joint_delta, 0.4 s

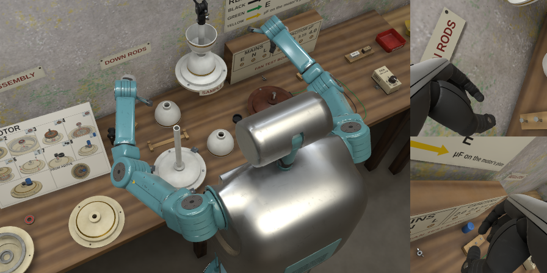R joints 62 27 -35 59 10 -93 68, 620 -407 1094, 0 0 -100, 48 -88 0, 13, tips 17 27 106, 17 67 108, 6 44 74. L joints 61 20 -43 63 37 -62 -6, 671 202 1085, 18 18 -97, -88 48 -7, 14, tips 15 -26 125, 15 -67 125, 6 -44 75. Torso joints 454. Base. Camera -373 444 2452, 47 -26 -84, -46 -89 1

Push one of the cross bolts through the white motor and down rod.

R500500500501500499500500t500500500i499500500m500500500 L570425431352403554444501t500500500i500499500m500500500 B500500500
